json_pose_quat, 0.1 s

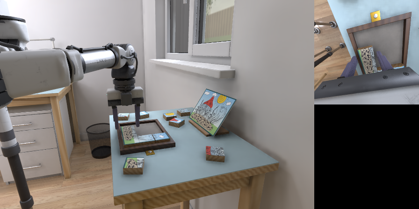R 570 -81 781, 0 0 -100, 100 -3 0, 58. Base. Camera 504 -657 1013, 27 92 -28, 96 -29 -2
{"arm": {"position": [0.570, -0.081, 0.781], "rotation": [0.002, 0.719, 0.695, 0.001], "gripper": 0.058}, "base": [0.000, 0.000, 0.000]}

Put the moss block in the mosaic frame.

{"arm": {"position": [0.569, -0.102, 0.794], "rotation": [0.002, 0.728, 0.685, 0.001]}}
